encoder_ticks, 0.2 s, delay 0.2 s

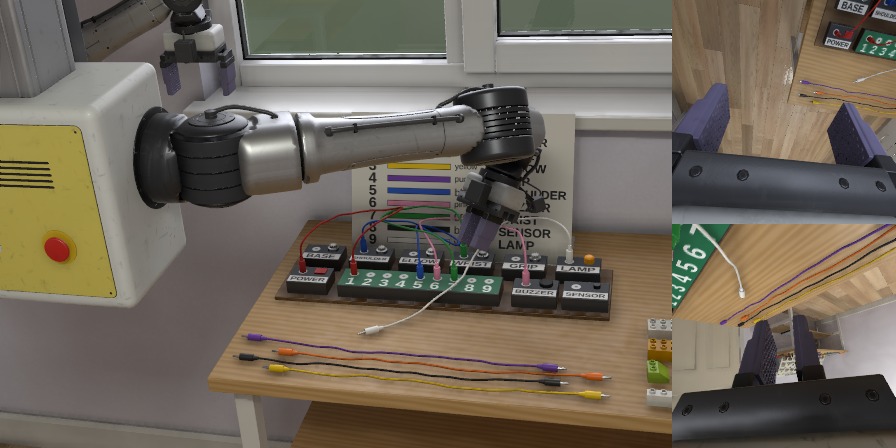R joints 86 64 -115 74 120 -89 38, 438 -490 156, -47 33 -82, -58 -82 0, 19. L joints 83 11 -64 91 83 -115 78, 506 -7 399, 0 0 -100, 0 -100 0, 94. Torso joints 491. Base. Camera -1072 -758 974, 85 28 -45, 27 -96 -9
3031,2780,741,2891,3413,1032,2476,19,2992,2169,1324,3087,2993,739,2931,94,491,0,0,2048

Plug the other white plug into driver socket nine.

2877,2687,755,2839,3679,1045,2546,19,2993,2169,1324,3087,2993,738,2932,94,491,0,0,2048
